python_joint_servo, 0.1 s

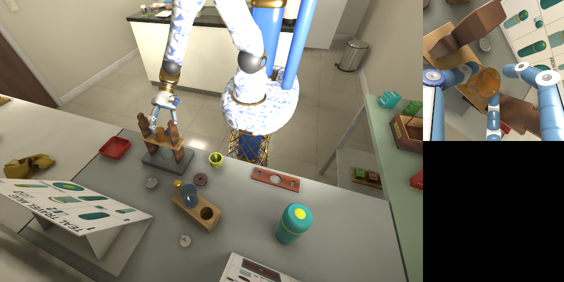R joints 25 27 -38 137 -79 -54 94, 399 -266 184, 72 1 -69, 35 -87 35, 40, tips 0 -30 147, 20 11 144, -26 16 147. Torso joints 587. Base. Camera 799 148 679, -62 -29 -73, -37 93 -5
arm.servo_j([0.442, 0.467, -0.661, 2.388, -1.385, -0.946, 1.644])
arm.gripper.move(0.040)
arm.move_thumb(0.000, -0.030, 0.147)
arm.move_index(0.020, 0.011, 0.144)
arm.move_middle(-0.026, 0.016, 0.147)
torso.move(0.587)
base.move(0.000, 0.000, 0.000)

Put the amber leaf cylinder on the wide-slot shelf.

arm.servo_j([0.442, 0.468, -0.660, 2.387, -1.384, -0.947, 1.643])
arm.gripper.move(0.045)
arm.move_thumb(0.000, -0.034, 0.147)
arm.move_index(0.023, 0.013, 0.144)
arm.move_middle(-0.028, 0.016, 0.147)
